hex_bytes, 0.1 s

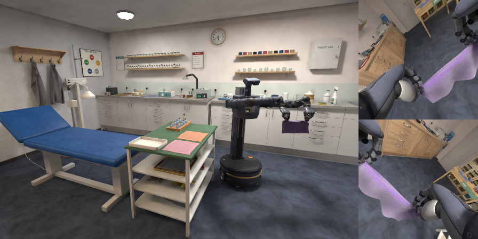R 1045 453 1764, 0 100 -2, 13 -2 -99, 0, tips 15 47 121, 25 55 125, 1 52 124, -10 43 56, -22 42 51. L 1246 453 1761, -1 100 -2, 17 2 99, 0, tips 18 -43 123, 23 -59 126, 8 -54 123, -10 -42 56, -22 -42 51. Base. Camera 625, 0 24 97, 100 1 0

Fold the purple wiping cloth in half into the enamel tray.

800800800800800800FFF800800800800800800800800800800800800800800800800800800800800800FFB80080080080080080080080080080080080080080080091A7F9743
